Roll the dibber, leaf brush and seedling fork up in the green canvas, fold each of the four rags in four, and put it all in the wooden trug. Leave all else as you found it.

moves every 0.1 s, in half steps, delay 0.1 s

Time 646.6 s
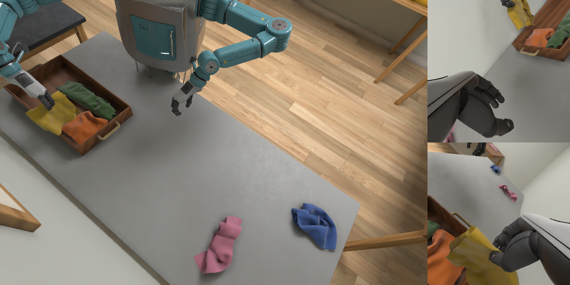C561 R367688382499600500581500441001t515541623i521557625m504557624e338642464 L491694393501600500574499567034t515477625i521428626m504429625e574632438

hold
hold
hold
hold
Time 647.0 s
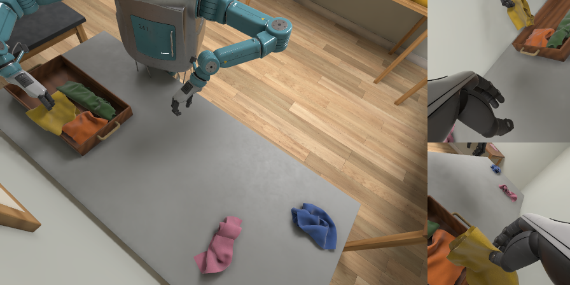C561 R367688382499600500581500441001t515541623i521557625m504557624e338642464 L491694393501600500574499567034t515477625i521428626m504429625e574632438

hold
hold
hold
hold
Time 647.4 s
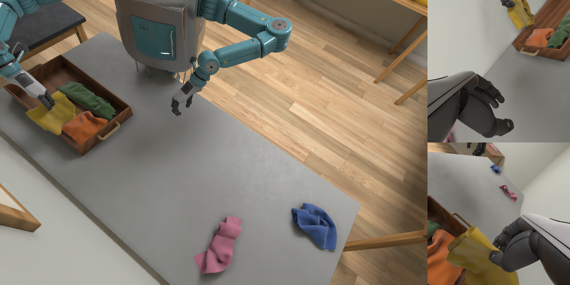C561 R367688382499600500581500441001t515541623i521557625m504557624e338642464 L491694393501600500574499567034t515477625i521428626m504429625e574632438

hold
hold
hold
hold
hold
